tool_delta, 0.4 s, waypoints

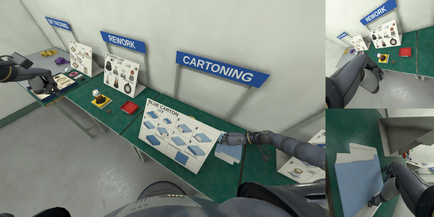R 420 699 299, -4 90 43, -99 1 -11, 70, tips 17 -13 122, 13 100 125, 6 44 75, -10 40 66, -21 39 60. L -414 288 317, 0 100 0, 10 0 -99, 0, tips 21 -44 80, 17 -48 125, 6 -43 75, -10 -40 66, -22 -39 60. Base. Head -6 50. Camera 711, 0 77 64, 100 0 0

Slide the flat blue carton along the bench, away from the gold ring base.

R551527480500501499495t503502500i506495502m500500500r500500500l501500500 L500500500t500499500i500500500m500500500r500500501l500500500 B500500500
